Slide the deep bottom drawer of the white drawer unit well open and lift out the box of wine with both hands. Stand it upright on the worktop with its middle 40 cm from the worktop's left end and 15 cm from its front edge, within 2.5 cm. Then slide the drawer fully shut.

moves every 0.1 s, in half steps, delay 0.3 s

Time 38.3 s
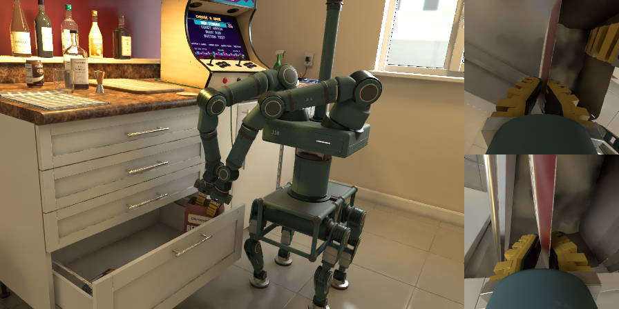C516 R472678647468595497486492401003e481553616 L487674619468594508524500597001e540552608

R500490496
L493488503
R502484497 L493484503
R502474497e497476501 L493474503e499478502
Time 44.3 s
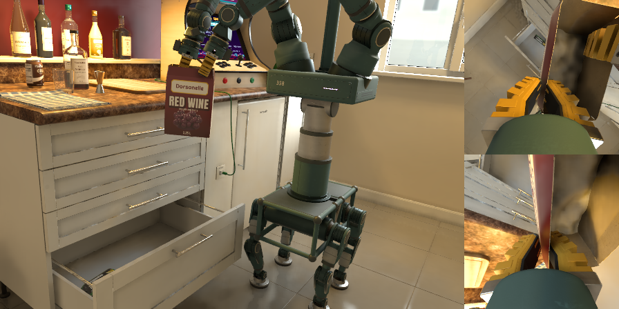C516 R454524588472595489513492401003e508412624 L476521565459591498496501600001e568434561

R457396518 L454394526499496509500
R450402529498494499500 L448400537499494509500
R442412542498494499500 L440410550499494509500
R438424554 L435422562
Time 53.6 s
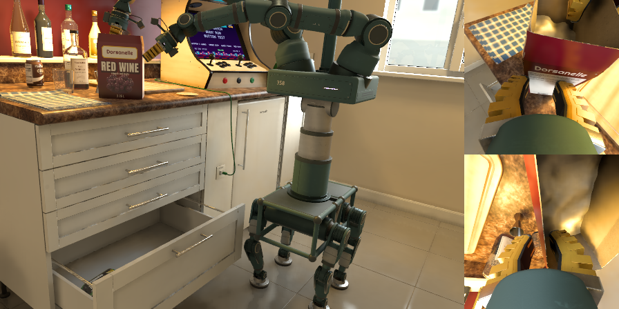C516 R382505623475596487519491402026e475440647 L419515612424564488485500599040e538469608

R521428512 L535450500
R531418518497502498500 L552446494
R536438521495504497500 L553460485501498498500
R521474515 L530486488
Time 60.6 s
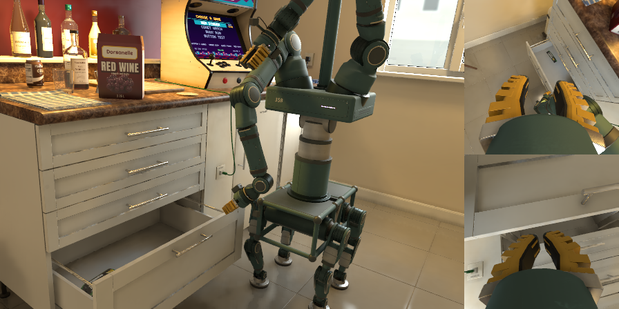C516 R505662596436572527452489413008e514547599 L513515562440577478466500594041e600417582

R500544500e498542499 L501544498e500544500
R500542500e498542499 L500544500e501544503
R500536500e495536497 L500536500e501540514
R499524497e493522496 L500522500e501528522
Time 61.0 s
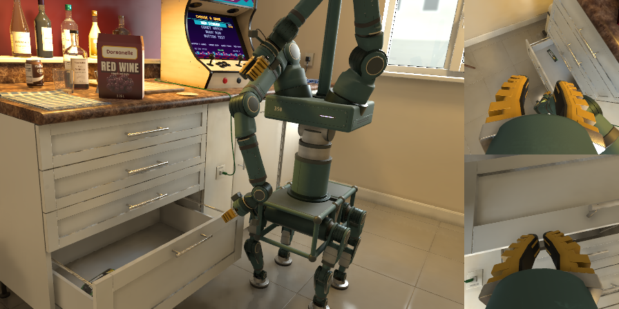C516 R505671596436572527452489413008e514556599 L513524562440577478466500594041e600426582

L499508502e499510513
Le499502502
L500500500
R501502503
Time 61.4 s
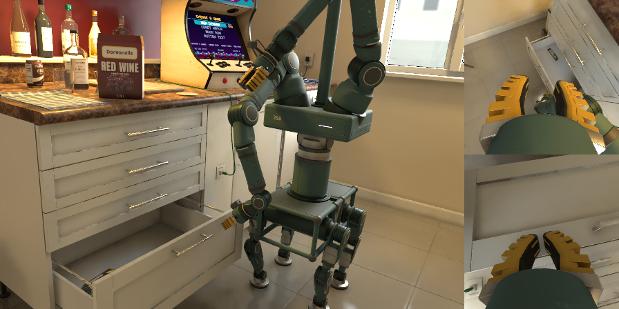C516 R505678596436572527452489413008e513564599 L513532562440577479466500594041e601434585

hold
hold
R492502505
R485502510
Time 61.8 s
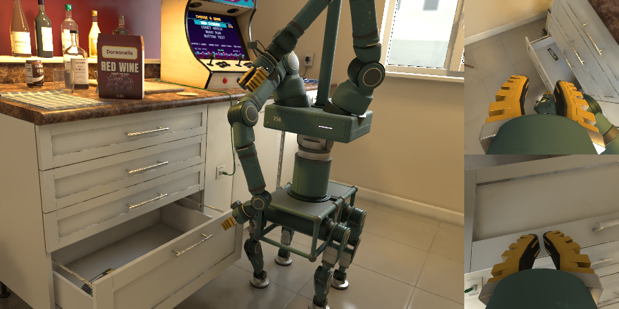C516 R505679596436572527452489413008e513564599 L513532562440577478466500594041e601434585

R481500512
R481500512
R483500513
R483500513
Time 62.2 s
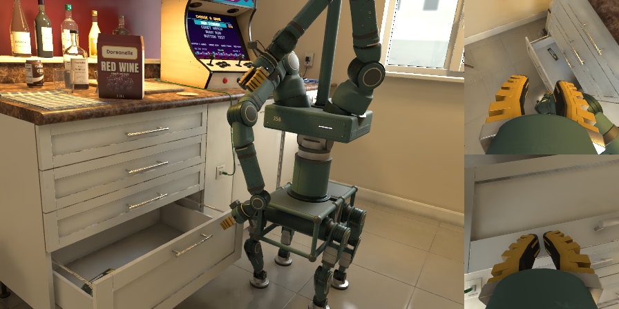C516 R503679597436571527452489413008e512564599 L513532562440577478466500594041e601434585

R475500518
R464500525500500500500
R455500533
R447500538
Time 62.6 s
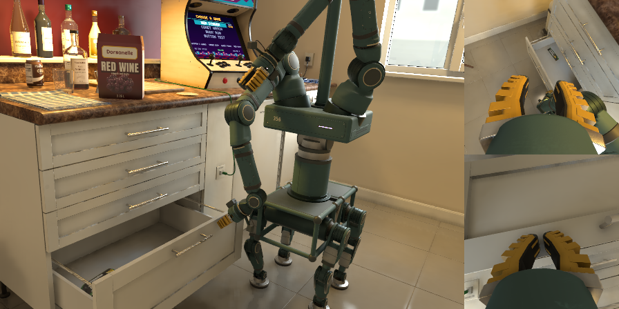C516 R500679599436572527452489413008e510563600 L513532562440577478466500594041e601434585

R439500543
R436500546
R433500546
R432500548
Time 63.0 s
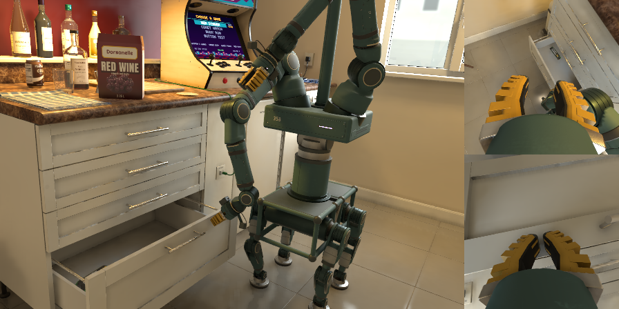C516 R492679605436572527451489413008e505562603 L513532562440577478466500594041e601434585

R432500548
R432500548
R432500548
R435500547
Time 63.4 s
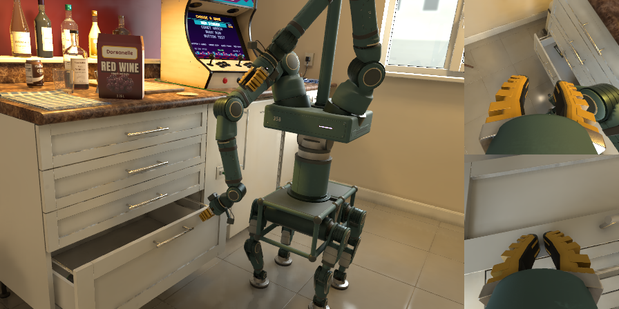C516 R479679614436572527451489413008e498560608 L514532562440577478466500594041e601434585

R436500546
R439500543
R444500539
R453500532
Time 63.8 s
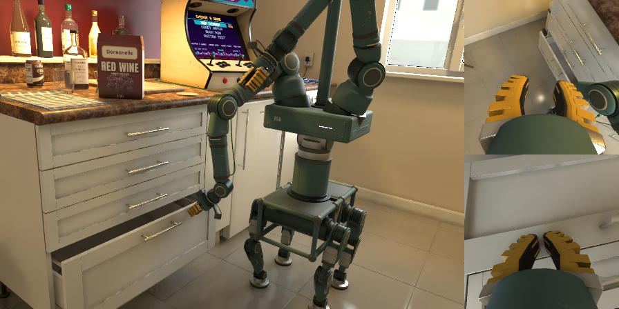C516 R466679624436572527451489413008e492559615 L514532562440577479466500594041e601434585

R464500525
R474500520
R480500514
R489500507
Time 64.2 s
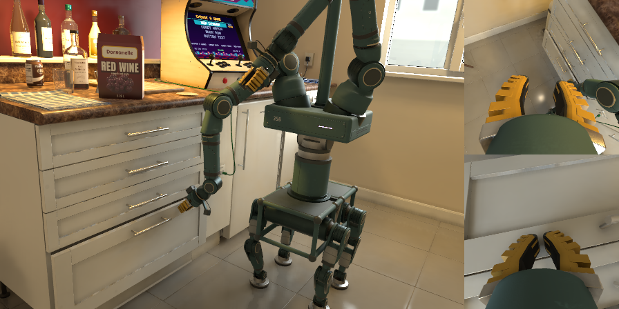C516 R454679632436572527451489413009e488559621 L513532562440577478466500594041e601434585

R493500503
R497500501
hold
hold
